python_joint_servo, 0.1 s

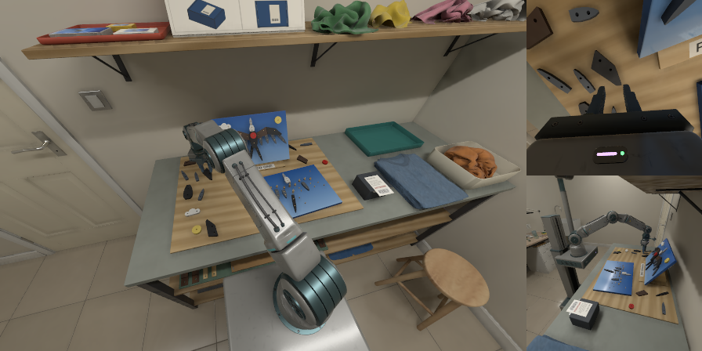R joints -23 58 -3 58 2 63 38, 688 252 906, 1 -1 -100, -30 -96 0, 32. Torso joints 532. Base. Head -14 47. Camera 1 131 1543, 66 -17 -73, -25 -97 0
arm.servo_j([-0.409, 1.020, -0.053, 1.006, 0.040, 1.108, 0.665])
arm.gripper.move(0.032)
torso.move(0.532)
base.move(0.000, 0.000, 0.000)
head.move(-0.253, 0.821)

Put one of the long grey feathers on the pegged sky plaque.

arm.servo_j([-0.440, 1.129, 0.006, 0.837, -0.035, 1.116, 0.417])
head.move(-0.252, 0.822)
